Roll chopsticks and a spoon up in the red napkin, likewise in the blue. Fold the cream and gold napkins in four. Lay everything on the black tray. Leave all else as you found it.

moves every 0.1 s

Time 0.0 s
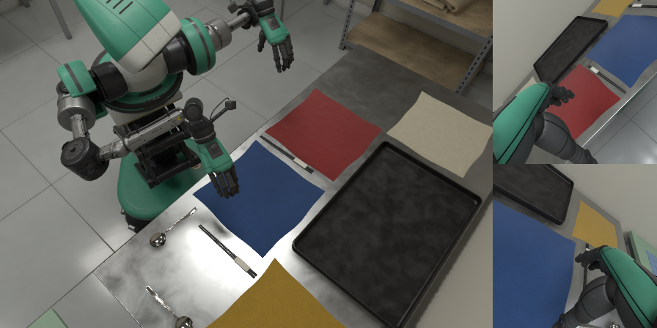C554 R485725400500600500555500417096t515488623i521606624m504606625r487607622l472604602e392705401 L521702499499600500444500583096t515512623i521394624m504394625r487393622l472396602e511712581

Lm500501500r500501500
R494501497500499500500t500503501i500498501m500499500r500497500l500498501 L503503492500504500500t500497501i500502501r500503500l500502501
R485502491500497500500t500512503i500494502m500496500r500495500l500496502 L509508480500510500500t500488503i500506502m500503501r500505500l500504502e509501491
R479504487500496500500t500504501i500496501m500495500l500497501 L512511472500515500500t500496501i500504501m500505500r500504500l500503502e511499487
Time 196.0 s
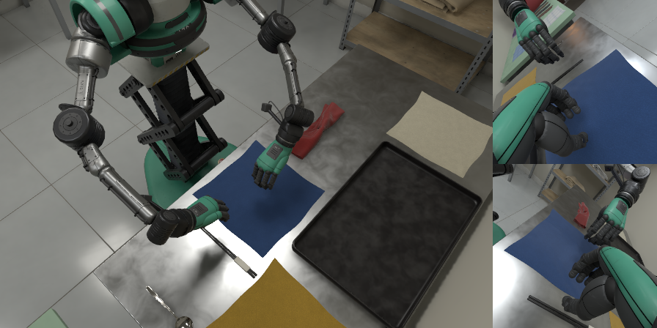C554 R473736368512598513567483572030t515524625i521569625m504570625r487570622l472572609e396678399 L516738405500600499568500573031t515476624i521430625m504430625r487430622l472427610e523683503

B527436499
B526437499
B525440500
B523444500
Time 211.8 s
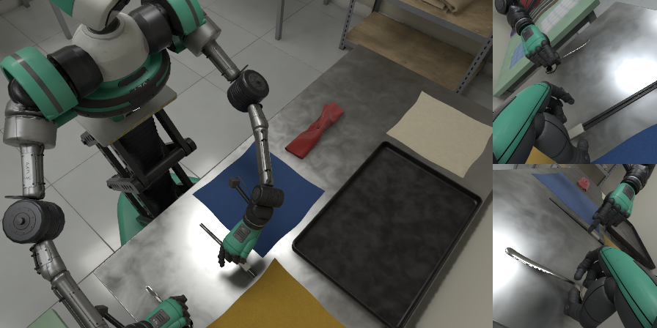C554 R454756312512599512567483572006t517532606i518562608m506543575r490540567l479539560e385686345 L495750353500600500569500573040t516487615i515407626m506456573r490460565l479461559e502690450

L499501501t500497492i499507497m500500501
L498500501i499509489m500500501r500500501l500500501
L499501501t501496496i501512483
L499501501i502510486
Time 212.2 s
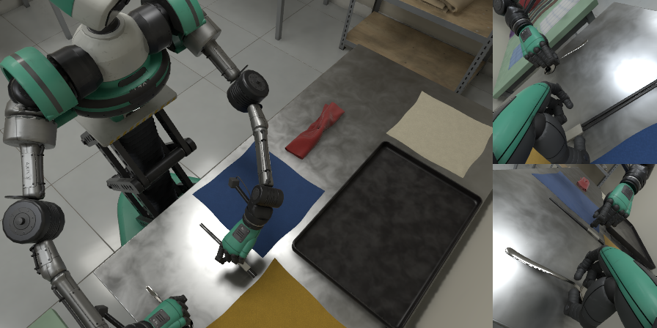C554 R454756312512599512567483572006t517532606i518562608m506543575r490540567l479539560e385686345 L494751353500600500569500572029t516483607i516421612m506456575r490459566l479461560e502690450

L499501501t501496499i502510493
L499501501t500495499i500503498
L500502501t500496500i500504500
Li500505500
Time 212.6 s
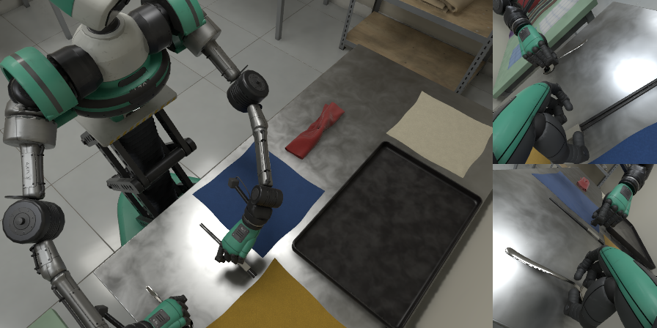C554 R454756311512599512567483572006t517532606i518562608m506543575r490540567l479539560e385686345 L494751354500600500569500572021t517478606i516427608m506456575r490459566l479461560e502691450

L500501500
L500503500t500499500i500504500
L500506500t500497500i500502500
L499509500t500497500
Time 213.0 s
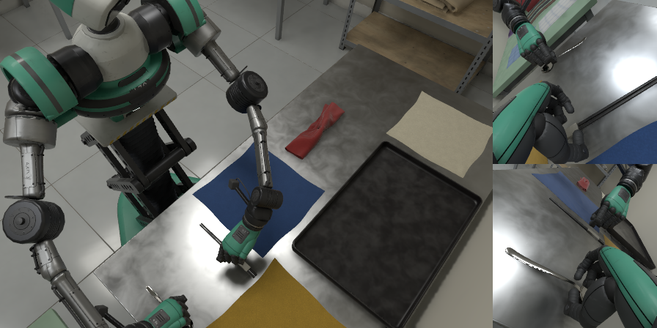C554 R454756312512599512567483572006t517532606i518562608m506543575r490540567l479539560e385686345 L494753354500600500569500572016t517476607i517432608m506456574r490459566l479461560e501691450

L499510500t500501499i500502499
L500510500t501499499i501504499m500500498r500500499l500500499
L500509500t500499500i500501500m500500499r500501500
L500508500t500498500i500502500r500500499
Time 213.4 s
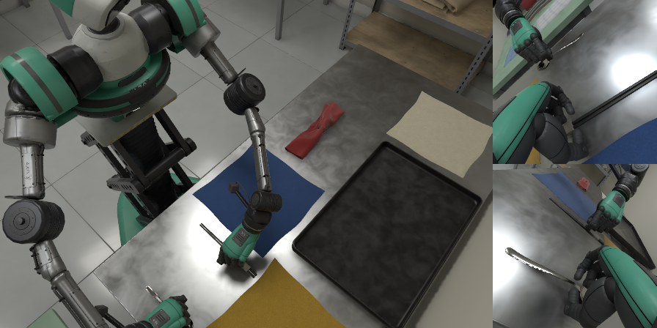C554 R454756311512599512567483572006t517532606i518562608m506543575r490540567l479539560e385686345 L494758354500600500569500572014t517474606i517434608m506457573r490460566l478461559e499692449

L500506500i500498500m500500501r500500501
L500504500t500499500l500500501
L500504500
L500503500
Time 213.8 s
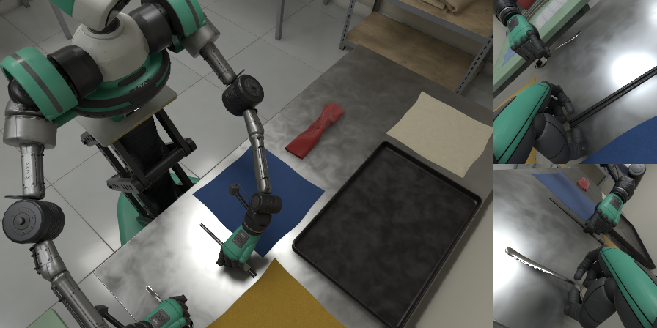C554 R454756311512599512567483572006t517532606i518562608m506543575r490540567l479539560e385686345 L494760354500600500569500572013t517473606i518433607m506457574r490460567l478461560e498693448

hold
L500500500r500500499
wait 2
L500501501
R500500500t500502501i500497500 Lt501497500i500502500
Rt500504501i500495500 Lt500495500i500505500
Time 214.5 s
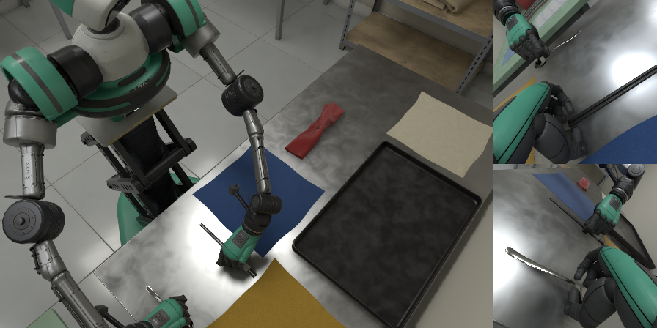C554 R454756311512599512567483572005t517532606i518562608m506543575r490540567l479539560e385686345 L494760354500600500569500572013t517472606i518433607m506457574r490460566l478461560e498693448

Rt500504500i500495500 L500500500
Ri501495500 Li500505500
Rt501502500i501495500 Li500505500
Rt500502500i500494499 Lt500499500
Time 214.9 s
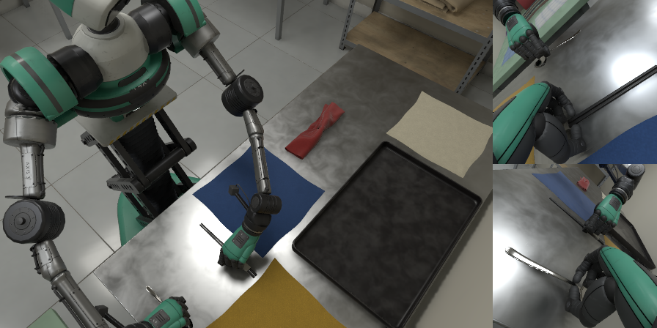C554 R454756311512599512567483572000t517536606i519555608m506543575r490540567l479539560e385686345 L494760354500600500569500572005t517468606i518439608m506457574r490460566l478461560e498693448

Rt500502500i500496499 Lt501498500i501505500
Rt500499499i500499499r500500499 Lt501497500i501505500
Rt501501498i501497498m500500498r500500497l500500498 Lt500497500
Rt501502498m500500497l500500497 Lt500500499i500501499l501500499
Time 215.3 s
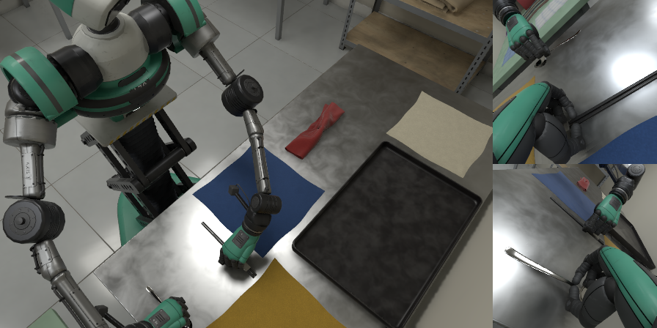C554 R454756311512599512567483572000t518536606i519553608m506543574r490540565l479539559e385686345 L494760354500600500569500572002t518467607i519443608m506457574r490460566l478461560e498693448

Rt500504498i500496498m500500497r500500497 Lt500497498i500503498m500500497r500500497l501500497
Rt500503499i500497499m500500497r500500497l500500497
Rm500500497r500500497 Lt501496498i501504498m500500497r500500497l500500497
Rm500500497r500500497l501501498 Lm500500497r500500497l500500498
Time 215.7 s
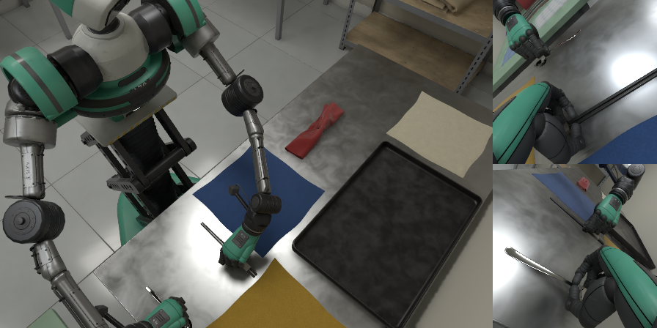C554 R454756311512599512567483572000t518537606i519552608m506543570r490540561l479539555e385686345 L494760354500600500569500572002t518466606i518442608m506456571r490460563l479461557e498693448

Rt500504499m500500497r500501497l501501498 Lt500497499m500500497l500500498
Rm500500497l500501498 Lm500500497r500500497l500499498
hold
Rt500503499i501496498m500501498r499501499l500501499 Lm500500497r499499498l500499498
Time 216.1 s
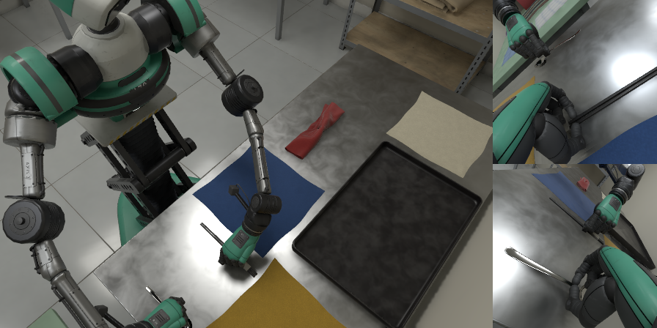C554 R454756311512599512567483572000t518537606i519552608m506543566r491541559l479540553e385686345 L494760354500600500569500572002t518466606i519443608m506456567r491460559l479460554e498693448

hold
hold
R500497500m500500499r500501499 L500497500m500499499r500499499l500500499
R500494500 L500494500
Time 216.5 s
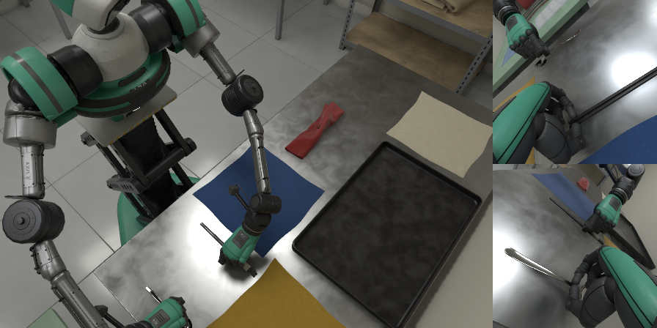C554 R454756311512599512567483572000t518537606i519552608m506544565r490541558l479541552e384686344 L494760354500600500569500572002t518466606i519443608m506456565r490459558l478459553e498693448

R500491500 L500491500
R499491500 L500490500
R499491501 L500491501
R500491501t500504498 L500491501
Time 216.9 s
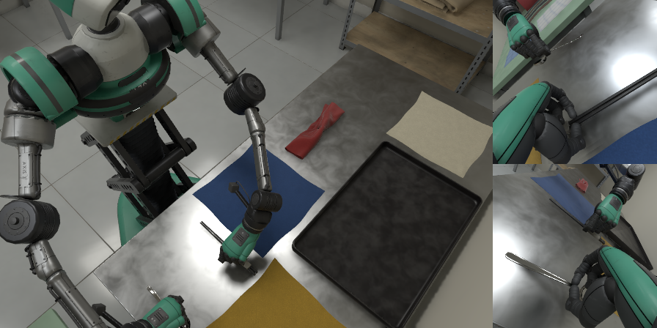C554 R454752312512599512567483572000t518537606i519552608m506544564r490542558l479541552e382685344 L494756354500600500569500572002t518466606i519443608m506455565r490458558l478459552e500692449

R500491500 L500492500
R500491500 L500492500
R500491500 L500491500
R500492500 L500492500
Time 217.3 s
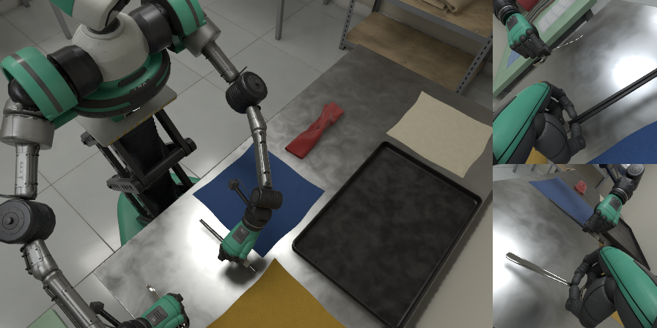C554 R454748312512599512567483572000t518537606i519552608m506544564r490542558l479541552e380683343 L494753354500600500569500572002t518466606i519443608m506455565r490458558l478459552e501692450

R500495500 L500495500500501500500
L500498501
R500499500
hold
